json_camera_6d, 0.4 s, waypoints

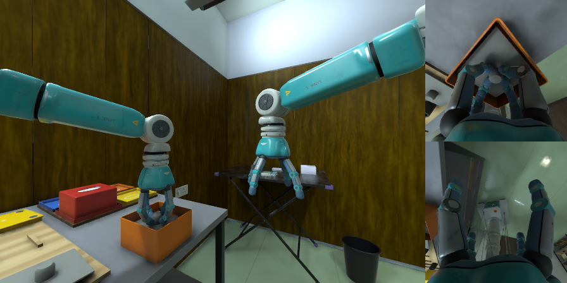R 154 116 426, -2 100 1, 56 1 -83, 126, tips 0 -73 123, 72 0 123, 0 73 123, -72 0 123. L -135 185 399, 2 100 1, 48 -1 88, 18, tips 0 15 122, 15 0 122, 0 -17 122, -16 0 122. Base. Head 0 0. Camera 242, 0 -100 0
{"right": {"position": [0.154, 0.116, 0.426], "rotation": [0.830, 0.011, 0.558, 0.557, 0.014, -0.830], "gripper": 0.126, "thumb": [0.000, -0.073, 0.123], "index": [0.072, 0.000, 0.123], "middle": [0.000, 0.073, 0.123], "ring": [-0.072, 0.000, 0.123]}, "left": {"position": [-0.135, 0.185, 0.399], "rotation": [-0.878, 0.012, 0.478, 0.478, -0.014, 0.878], "gripper": 0.018, "thumb": [0.000, 0.015, 0.122], "index": [0.015, 0.000, 0.122], "middle": [0.000, -0.017, 0.122], "ring": [-0.016, 0.000, 0.122]}, "base": [0.000, 0.000, 0.000], "head": [0.001, 0.002]}

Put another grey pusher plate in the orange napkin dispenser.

{"right": {"position": [0.155, 0.116, 0.426], "rotation": [0.830, 0.011, 0.557, 0.557, 0.014, -0.830], "gripper": 0.126, "thumb": [0.000, -0.072, 0.123], "index": [0.072, 0.000, 0.124], "middle": [0.000, 0.073, 0.123], "ring": [-0.073, 0.000, 0.123]}, "left": {"position": [-0.135, 0.196, 0.399], "rotation": [-0.878, 0.011, 0.479, 0.479, -0.014, 0.878], "gripper": 0.003, "thumb": [0.000, 0.003, 0.115], "index": [0.000, -0.001, 0.115], "middle": [-0.003, 0.002, 0.111], "ring": [0.003, -0.001, 0.111]}, "base": [0.000, 0.000, 0.001], "head": [0.002, 0.002]}
